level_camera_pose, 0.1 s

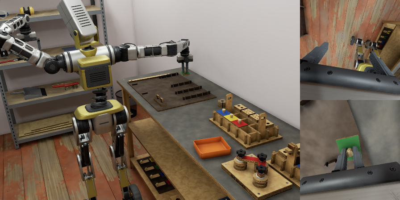R 219 769 2228, 0 100 0, 98 0 19, 16. L -792 493 1948, 0 100 0, 92 0 40, 110. Base. Camera 1713, -2 41 91, 100 6 0
R555692807500600500598500519016 L302623737500600500592500540110 B500500500

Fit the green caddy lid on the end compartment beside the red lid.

R555678807500600500598500519000
